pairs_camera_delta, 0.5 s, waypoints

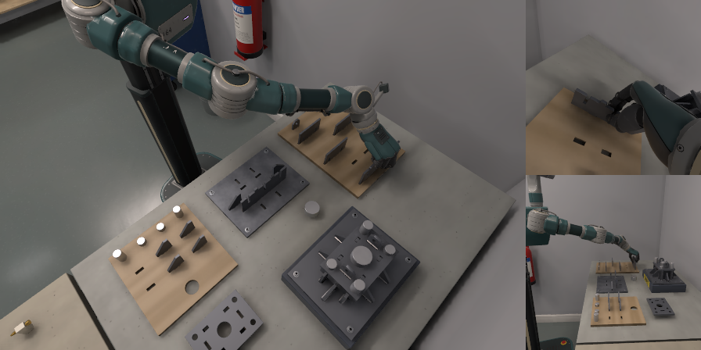R 347 -43 892, 16 51 85, 67 57 -47, 0, tips 15 38 124, 23 54 125, 7 54 125, -10 41 63, -21 40 58. Base. Camera 1641, -2 -53 -84

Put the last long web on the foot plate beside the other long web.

position x=-13 y=-14 z=-25 rotation rx=+0.2 ry=+3.3 rz=+4.9 grip=-1 thumb thumb_x=+4 thumb_y=+30 thumb_z=-14 index index_x=-3 index_y=-13 index_z=-6 middle middle_x=-1 middle_y=-12 middle_z=-7 ring ring_x=+0 ring_y=+0 ring_z=-4 little little_x=+0 little_y=+0 little_z=-4
